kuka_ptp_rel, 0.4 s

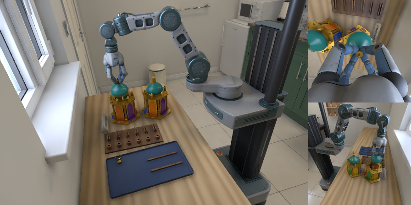R joints 26 -10 23 80 0 77 24, 613 -195 271, 0 0 -100, 75 -66 0, 15, tips 0 -18 157, 17 0 157, 0 16 157, -18 0 157. Torso joints 583. Base. Camera 664 800 730, -20 -82 -54, -96 28 -7

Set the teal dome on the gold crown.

PTP_REL {A1 1.96, A2 1.25, A3 2.05, A4 1.47, A5 -0.11, A6 -3.53, A7 -1.63}
GRIP(0.1)
SET_index({index_x 0.0, index_y 0.0, index_z 0.9})
SET_middle({middle_x 0.0, middle_y -0.8, middle_z -1.2})
SET_ring({ring_x 0.0, ring_y 1.0, ring_z 0.0})
